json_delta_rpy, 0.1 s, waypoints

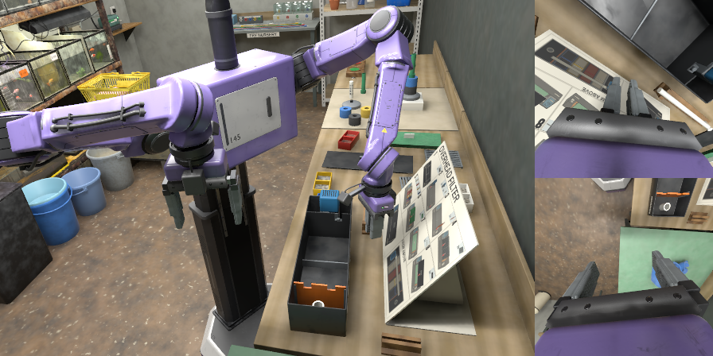R 402 -309 379, 0 0 -100, 64 76 0, 94. L 458 103 126, 0 -1 -100, -89 46 0, 16. Base. Camera 915 -545 791, -68 50 -53, 64 76 -10

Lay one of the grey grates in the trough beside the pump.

{"right": {"position": {"x": -0.7, "y": 0.9, "z": -0.4}, "rotation": {"roll": -0.2, "pitch": -0.2, "yaw": -0.1}}, "left": {"position": {"x": 0.0, "y": -0.8, "z": 0.3}, "rotation": {"roll": -0.1, "pitch": 0.1, "yaw": -0.1}}, "base": {"forward": 0.0, "left": 0.0, "turn_left": 3.2}}
